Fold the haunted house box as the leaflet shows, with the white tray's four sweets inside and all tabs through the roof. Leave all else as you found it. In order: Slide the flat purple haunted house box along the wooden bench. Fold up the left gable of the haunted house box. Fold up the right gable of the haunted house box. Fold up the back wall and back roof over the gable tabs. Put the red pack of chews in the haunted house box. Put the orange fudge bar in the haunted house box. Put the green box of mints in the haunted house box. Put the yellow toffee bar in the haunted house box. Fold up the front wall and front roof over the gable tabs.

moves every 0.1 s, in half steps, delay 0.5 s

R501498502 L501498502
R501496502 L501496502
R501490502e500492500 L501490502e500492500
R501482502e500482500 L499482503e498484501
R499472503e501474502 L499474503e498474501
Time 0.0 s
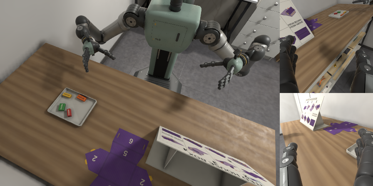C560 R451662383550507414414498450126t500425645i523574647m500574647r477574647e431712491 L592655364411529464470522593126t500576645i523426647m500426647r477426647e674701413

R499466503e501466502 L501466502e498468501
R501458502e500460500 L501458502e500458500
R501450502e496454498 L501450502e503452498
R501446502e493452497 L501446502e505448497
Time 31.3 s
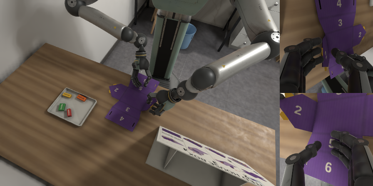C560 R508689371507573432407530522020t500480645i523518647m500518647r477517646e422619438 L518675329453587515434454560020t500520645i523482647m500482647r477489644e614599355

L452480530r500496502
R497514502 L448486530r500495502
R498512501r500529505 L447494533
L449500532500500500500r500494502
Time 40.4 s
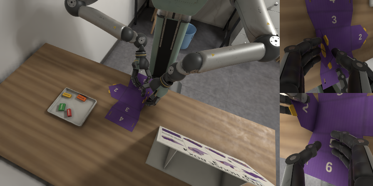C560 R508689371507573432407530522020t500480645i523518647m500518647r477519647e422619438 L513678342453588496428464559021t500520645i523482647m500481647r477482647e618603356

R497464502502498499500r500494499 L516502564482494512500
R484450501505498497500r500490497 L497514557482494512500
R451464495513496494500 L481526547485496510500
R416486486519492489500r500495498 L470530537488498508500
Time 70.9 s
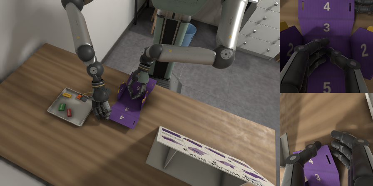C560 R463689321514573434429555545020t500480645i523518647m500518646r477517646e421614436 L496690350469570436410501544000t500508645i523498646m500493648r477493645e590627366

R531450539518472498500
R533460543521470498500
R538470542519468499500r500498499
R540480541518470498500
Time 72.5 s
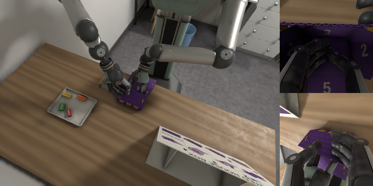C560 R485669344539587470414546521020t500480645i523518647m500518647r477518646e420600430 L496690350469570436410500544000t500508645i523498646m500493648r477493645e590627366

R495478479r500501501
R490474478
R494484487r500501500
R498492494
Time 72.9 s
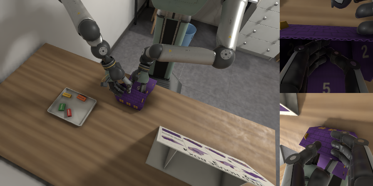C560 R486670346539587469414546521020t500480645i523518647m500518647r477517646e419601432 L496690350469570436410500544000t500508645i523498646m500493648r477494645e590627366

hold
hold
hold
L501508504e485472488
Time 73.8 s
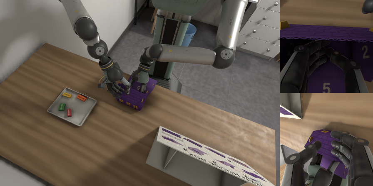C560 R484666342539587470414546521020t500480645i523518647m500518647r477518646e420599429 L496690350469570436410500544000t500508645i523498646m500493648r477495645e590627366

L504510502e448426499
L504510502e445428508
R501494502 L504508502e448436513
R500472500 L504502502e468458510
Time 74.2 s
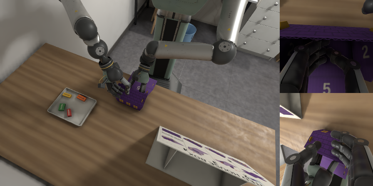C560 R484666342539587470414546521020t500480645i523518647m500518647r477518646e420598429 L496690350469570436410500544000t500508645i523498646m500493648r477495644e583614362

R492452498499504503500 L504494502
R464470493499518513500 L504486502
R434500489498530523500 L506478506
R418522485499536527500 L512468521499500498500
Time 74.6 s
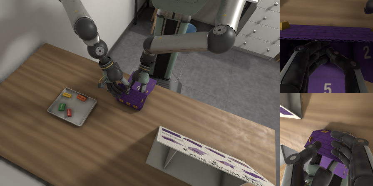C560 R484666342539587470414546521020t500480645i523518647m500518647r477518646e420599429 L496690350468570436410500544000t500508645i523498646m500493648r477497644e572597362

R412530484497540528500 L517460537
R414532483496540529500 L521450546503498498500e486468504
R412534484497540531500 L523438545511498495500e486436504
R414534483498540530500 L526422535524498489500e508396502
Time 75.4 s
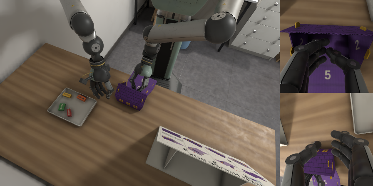C560 R460666337505591459417526550020t500480645i523518647m500518647r477518646e419595430 L499681357469572438410500544000t500508645i523498646m500493648r477495646e567586363

R417534481496538529500 L581486431513502508500
R429530488497532524500 L581492431509500511500
R444522492498526518500 L580492432509500511500
R469512497499514513500 L578492430509500511500
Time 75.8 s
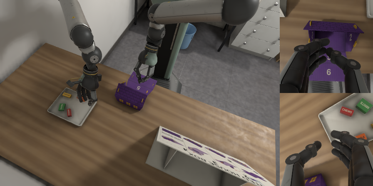C560 R440673333474588461432512572020t500480645i523518647m500518647r477518646e423596424 L506664361476584452410498543000t500508645i523498646m500493648r477495646e576568360

L580494429508500512500
L580494429508500512500
L580492429508500509500e594512533
L578492430508500509500e574508532
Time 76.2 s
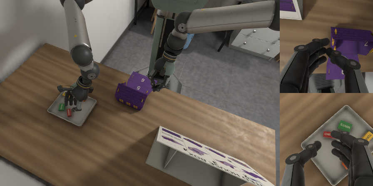C560 R421680328448580470452502588020t500480645i523518647m500518647r477518646e430600416 L523661346471587461410489542000t500508645i523498646m500493648r477495646e608567355

L574492431508500512500e564510531
L563494443507500510500e548512525
L549494458504500507500
L526496478
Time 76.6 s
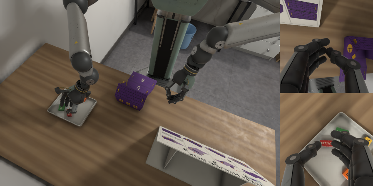C560 R417681327441576473458500591020t500480645i523518647m500518647r477518646e433601413 L541659330464587466411479541000t500508645i523498646m500493648r477495646e636571360

hold
R499498503 L499498503
hold
hold
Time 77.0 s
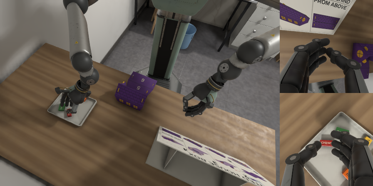C560 R417681327441576473458500591020t500480645i523518647m500518647r477518646e433601413 L557658315458586472413470540000t500508645i523498646m500493648r477495646e651573367

hold
hold
R498498504 L497500502
hold
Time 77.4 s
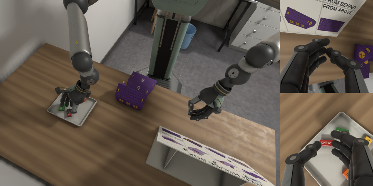C560 R417681327441576473458500591020t500480645i523518647m500518647r477518646e433601413 L560658312456586472414469540000t500508645i523498646m500493648r477495646e653574368

R499498503 L499498503
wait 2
R495488496
R492482491
R496488493
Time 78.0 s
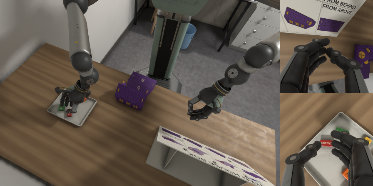C560 R417681327441576473458500591020t500480645i523518647m500518647r477518646e433601414 L560658312457586472414469540000t500508645i523498646m500493648r477495646e653574368

R499494498
hold
hold
Rt500489500i500511500m500511500r500491500
Ri500512501m500512501r500484494
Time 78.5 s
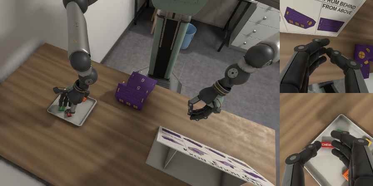C560 R416680326441576473458500591020t500480645i523518647m500518647r477518646e433600413 L560658312457586472414469540000t500508645i523498646m500493648r477495646e653574368

Ri500512501m500512501r500484494
Ri500512500m500512500r500484493
Ri500511499m500510499r500485491
Rr500486491
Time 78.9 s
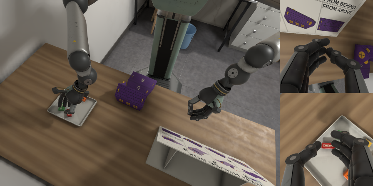C560 R416679326441576473458500591021t500480645i523518647m500519647r477518646e433600413 L560658312457586472414469540000t500508645i523498646m500493648r477495646e653574368

Rr500486490
Rm500502500r500488490
Rr500491491
Rr500495493
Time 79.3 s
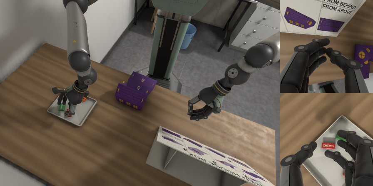C560 R416679326441576473458500591046t500470645i523533647m500534647r477499640e433600413 L560658312457586472414469540000t500508645i523498646m500493648r477495646e653574368

Rr500497494
Rr500498494
R499504503r500499496
R499526503r500499496
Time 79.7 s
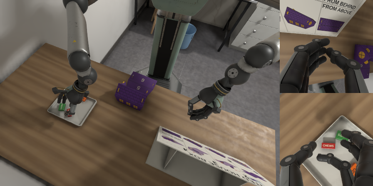C560 R416679326441576473458500591052t500469645i523539646m500539646r477483628e433600413 L560658312457586472414469540000t500508645i523498646m500493648r477495646e653574368

R499546503499498498500r500499496
R501548502
R498540501500498500500r500499496
R501530502r500500496
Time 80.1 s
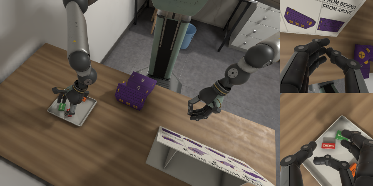C560 R416679326441576473458500591052t500469645i523540646m500539647r477479620e433600413 L560658312457586472414469540000t500508645i523498646m500493648r477495646e653574368

R501520504
R499508503r500500496
R499502503r500500496
Rr500500496
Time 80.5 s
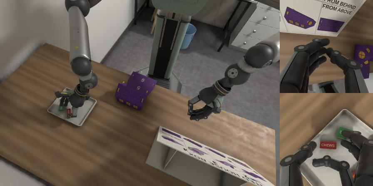C560 R416688325442577472457500590052t500469645i523540646m500539647r477478616e434603413 L560658312457586472414469540000t500508645i523498646m500493648r477495646e653574368

Rr500500496
Rr500500496
R501500502r500500496
R501502502r500500496
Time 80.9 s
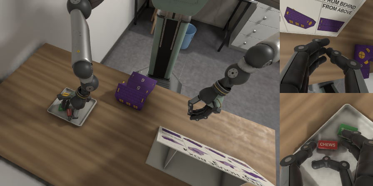C560 R416692326442577472456500590052t500469645i523540646m500539647r477478611e435606413 L560658312457586472414469540000t500508645i523498646m500493648r477495646e653574368

Rr500500496
R501502504t500499500r500500496
Rr500500496
Rr500501496
Rt500499499i500492500m500492500
Rm500493501
Ri500492501
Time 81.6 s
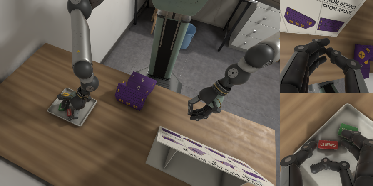C560 R416693325442576472456500590052t500469645i523540646m500539647r477478602e435606412 L560658312457586472414469540000t500508645i523498646m500493648r477495646e653574368

Rt500500501i500492500
Rt500500501
hold
Rt500501500i500498500
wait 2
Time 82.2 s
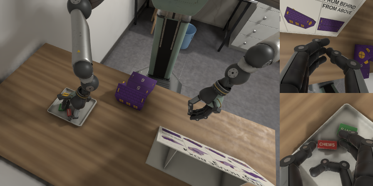C560 R416693326442576472456500590050t500468644i523533647m500536647r477478598e435606413 L560658312457586472414469540000t500508645i523498646m500493648r477495646e653574368

hold
hold
R501500502
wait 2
Rm500492499
Rm500493500
hold
Rm500496501
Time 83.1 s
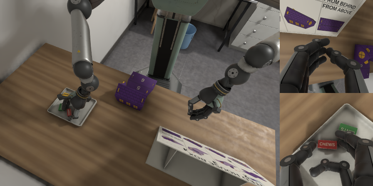C560 R416692326442576472456499590048t500469645i523527647m500535647r477479598e436606412 L560658312457586472414469540000t500508645i523498646m500493648r477495646e653574368

hold
Rm500497500
hold
hold
hold
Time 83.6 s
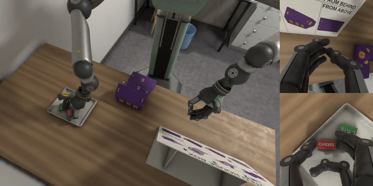C560 R416692326442577472456500590043t500469645i523527647m500530647r477479598e435606412 L560658312457586472414469540000t500508645i523498646m500493648r477495646e653574368

R504474502
R512446507499498498500
R538434520501490497500m500498500
R568440536503484498500m500496500
R584440542503480498500m500495500e485474510
R588444542505480497500t500501500e493456497
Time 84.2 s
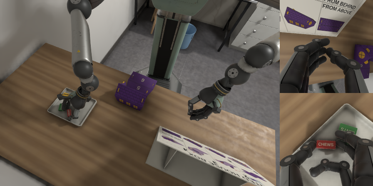C560 R416692326442577472456500590042t500469645i523527647m500528648r477479598e435606412 L560658312457586472414469540000t500508645i523498646m500493648r477495646e653574368

R590446541505480497500t500502500m500495500e501438487
R591448542505478497500m500495499e504426485
R592450544507478496500t500503500m500494499e513420479
R593452546507478496500t500504499m500494499e523414477
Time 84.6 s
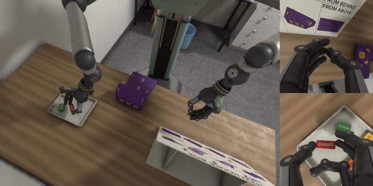C560 R424681330445578469450500587040t500469645i523527647m500527648r477479598e430601416 L560658312457586472414469540000t500508645i523498646m500493648r477495646e653574368

R596460546505478497500t500505499m500494499e529418478
R600470548507478496500e541424472
R600484548507478496500e552426470
R603494549505478497500e566426465
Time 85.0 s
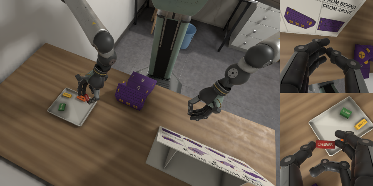C560 R444669338453579462436499577039t500468645i523527647m500525648r477479598e429588415 L560658312457586472414469540000t500508645i523498646m500493648r477495646e653574368

R601498550505478497500e576432466
R598498550507480496500e564466469
R599506551507478496500e549498469
R592520547506476494500 Lm500504499
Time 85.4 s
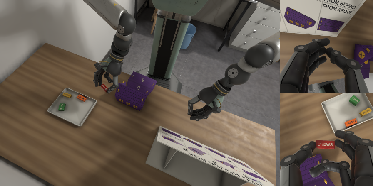C560 R464661349462582458424498565039t500469645i523527647m500525648r477479598e434570411 L560658312457586472414469540000t500508645i523498646m500493648r477495646e653574368

R566552533506474494500
R536582521505476497500 Lm500504498
R512586511505480497500
R502574503502484496500
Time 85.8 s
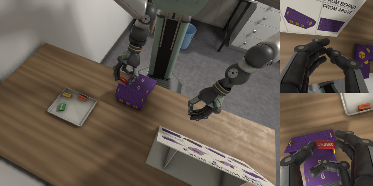C560 R486660359471585455415498552038t500469645i523527647m500525649r477479598e449557404 L560658312457586472414469540000t500508645i523498646m500493648r477495646e653574368

R497542502501490497500
hold
R499498503
hold
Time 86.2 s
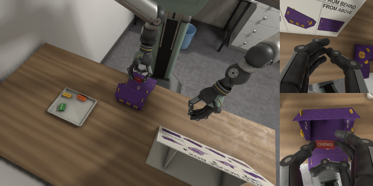C560 R501671366481587455407499536038t500469645i523527647m500525649r477479598e455565398 L560658312456586472414469540000t500508645i523498646m500493648r477495646e653574368

R497500499
R491508487494500502500
R484518472489500502500
R482522466488500503500
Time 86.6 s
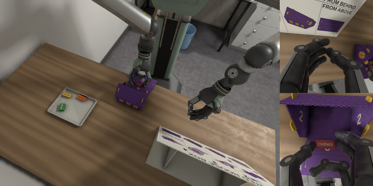C560 R502682366486588455404499528038t500469645i523527647m500525649r477479598e452573398 L560658312457586472414469540000t500508645i523498646m500493647r477495646e653574368

R479522466486500504500
R481520465485500503500 Lm500503499
R480522467487500502500e486528507
R484520472489500502500e481538511
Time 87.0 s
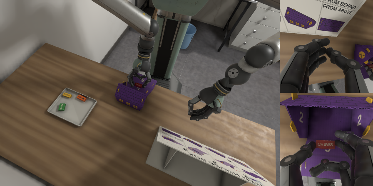C560 R501682365486587453404500528038t500469645i523527647m500525649r477479598e452574398 L560658312457586472414469540000t500508645i523498646m500493647r477495646e653574368

R487518480492500503500e484532506
R493516486e496522505
R496512493e498510501
R499506498
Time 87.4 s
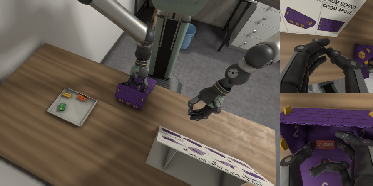C560 R497687357484582445404500528038t500469645i523527647m500525649r477479598e451579398 L560658312457586472414469540000t500508645i523498646m500493647r477495646e653574368

hold
hold
hold
Rt500491500m500508500
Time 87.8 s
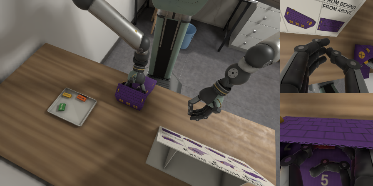C560 R495692351482579441404500528038t500469645i523527647m500525649r477479598e448586399 L560658312457586472414469540000t500508645i523498646m500493648r477495646e653574368

Rt500487500
Rt500485500
Rt500495500m500503499
Rt500502500m500500499
Rt500505500m500499499
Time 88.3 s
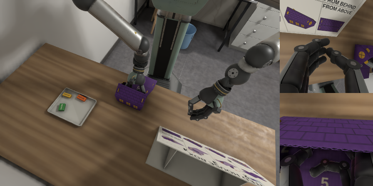C560 R494693351482579441404500528038t500469645i523527647m500525649r477479598e448586399 L560658312457586472414469540000t500508645i523498646m500493648r477495646e653574368

Rt500505500m500499499
hold
hold
hold
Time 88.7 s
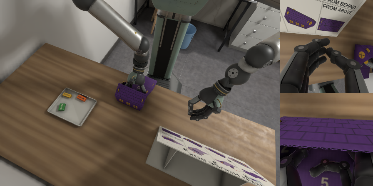C560 R495693351482579441404500528058t500457645i523527647m500532648r477479598e448586399 L560658312457586472414469540000t500508645i523498646m500493648r477495646e653574368

R502486511
R505474521502500499500
R512466535509500496500
R521464549517500496500
R526458553518500495500
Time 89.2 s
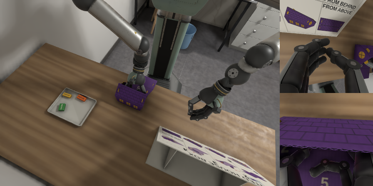C560 R495693351482579441404500528051t500462645i523527647m500531647r477479598e448586399 L560658312457586472414469540000t500508645i523498646m500493648r477495646e653574368

R526454550518504495500
R518432534512512497500e520446494
R507410517506520498500e542402494
R487406502503528501500e542380505
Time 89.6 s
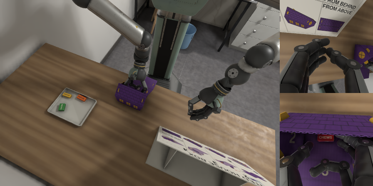C560 R497687356484582445404500528051t500462645i523527647m500531647r477479598e448583400 L560658312457586472414469540000t500508645i523498646m500493648r477495646e653574368

R462414490501534502500e523392520
R431444479501534502500e488438529
R406478472501530502500e462480530
R396496467498528501500
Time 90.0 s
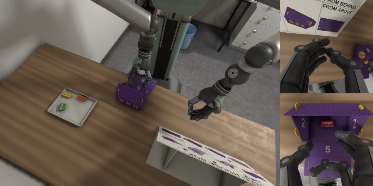C560 R501675365484587454406501533051t500462645i523527647m500531647r477479598e450574399 L560658312457586472414469540000t500508645i523498646m500493648r477495646e653574368

R397498465498528501500
R399498469498528501500
R402498469499526503500
R401504468499528503500
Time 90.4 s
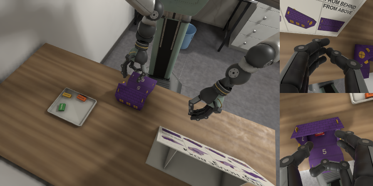C560 R490661362473587460416499555051t500462645i523527647m500531647r477479598e454553403 L560658312456586472414469540000t500508645i523498646m500493648r477495646e653574368

R399510469498528501500
R401520470497528502500e485522503
R403528471497528502500
R407532469498526501500e490546492
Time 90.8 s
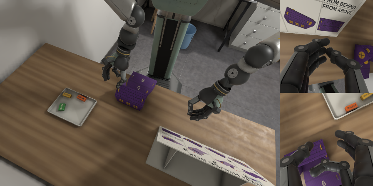C560 R467660354465587466430499571051t500462645i523527647m500531647r477479598e443554409 L560658312457586472414469540000t500508645i523498646m500493648r477495646e653574368

R406536472498526501500e489560491
R406536472497528502500
R405536470497528502500e503560483
R406536472499526503500e511562481
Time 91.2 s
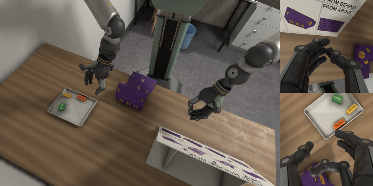C560 R445664347457586473446499584051t500462645i523527647m500531647r477479598e437558412 L560658312457586472414469540000t500508645i523498646m500493648r477495646e653574368

R410536474499526503500e520564477
R424530476497522502500e524560474
R441524484497516502500e526552478 Le496502498
R470510491498508501500e519534485
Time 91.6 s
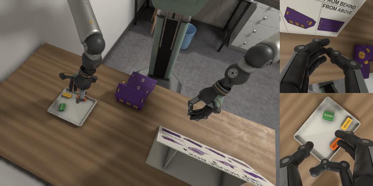C560 R425672340451586482465500594051t500462645i523527647m500531647r477479598e435568411 L560658312457586472414469540000t500508645i523498646m500493648r477495646e653574368

R492500498
hold
hold
Rt500507500i500508500m500507500
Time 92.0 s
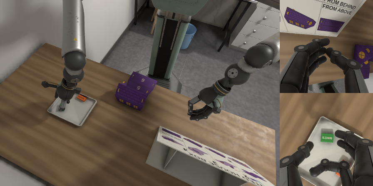C560 R406679334448585491483500599051t500462645i523527647m500531647r477479598e438581406 L560658312457586472414469540000t500508645i523498646m500493648r477495646e653574368

hold
Ri500509500
Ri500508500
Rm500501500
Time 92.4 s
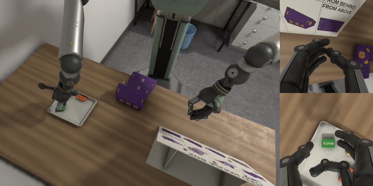C560 R404680333448585492485500599051t500462645i523527647m500531647r477479598e440585405 L560658312457586472414469540000t500508645i523498646m500493648r477495646e653574368

hold
hold
hold
hold
